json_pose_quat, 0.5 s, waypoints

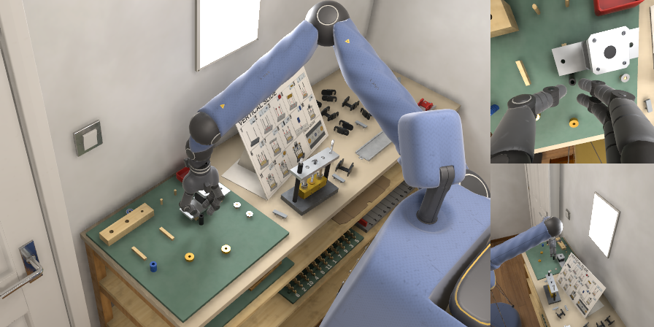R 701 22 938, 1 -6 -100, -28 -96 5, 19, tips 0 -22 177, 15 20 178, -15 20 178. Base. Camera -219 916 2334, 47 -56 -68, -73 -69 6
{"arm": {"position": [0.701, 0.022, 0.938], "rotation": [0.027, 0.990, -0.141, 0.008], "gripper": 0.019, "thumb": [0.000, -0.022, 0.177], "index": [0.015, 0.020, 0.178], "middle": [-0.015, 0.020, 0.178]}, "base": [0.000, 0.000, 0.000]}

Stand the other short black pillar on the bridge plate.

{"arm": {"position": [0.701, 0.021, 0.897], "rotation": [0.026, 0.989, -0.142, 0.008], "middle": [-0.015, 0.019, 0.178]}}
